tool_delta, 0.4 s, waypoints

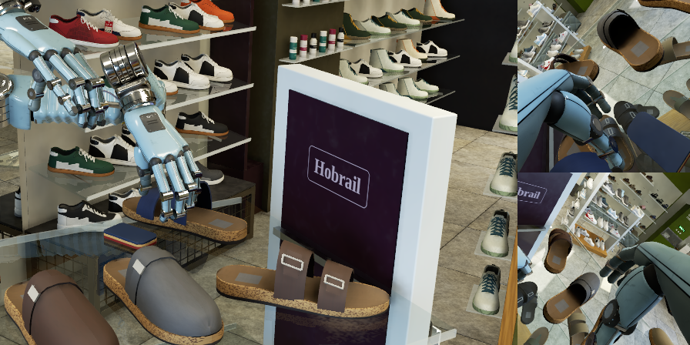R -281 305 1158, 0 100 0, 83 0 -56, 108, tips 16 23 126, 25 155 127, 7 155 127, -11 156 122, -28 156 103. L -155 488 1269, -6 98 21, -58 -20 79, 73, tips 16 -44 128, 25 -133 128, 6 -133 127, -11 -134 122, -28 -137 106. Camera 1692, 1 32 95, 100 -5 0

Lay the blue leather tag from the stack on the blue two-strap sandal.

R500500499500500500500 L512487518500500502499t500500500i500500500m500501500r500500500l500500500
